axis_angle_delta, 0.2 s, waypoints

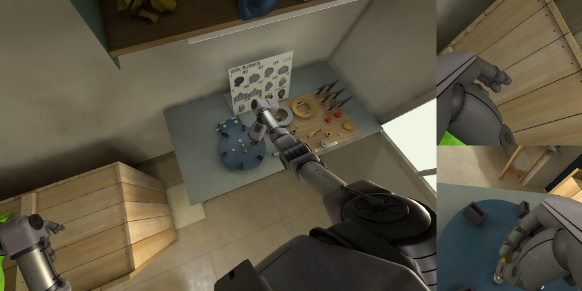R 402 -403 90, 0 0 -100, -53 85 0, 4, tips 15 39 124, 22 60 125, 5 56 125, -12 43 56, -28 40 50. L 411 525 293, -54 21 -82, -84 -13 52, 96, tips 15 12 123, 26 -105 124, 5 -106 125, -16 -106 122, -40 -102 103. Base. Camera 208 -29 943, 31 -19 -93, -53 -85 0

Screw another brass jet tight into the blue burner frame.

right position: -0.1 -0.1 0.0; rotation: -0.79 -0.39 -0.47 0.1; gripper: 0.0; thumb: 0.1 1.2 -0.4; index: -0.1 -0.7 -0.2; middle: 0.0 -0.6 -0.3; ring: 0.0 0.0 0.0; little: 0.0 -0.1 0.1
left position: 0.0 -0.1 -0.1; rotation: 0.25 0.94 -0.23 0.2
base: 0.4 0.2 1.6
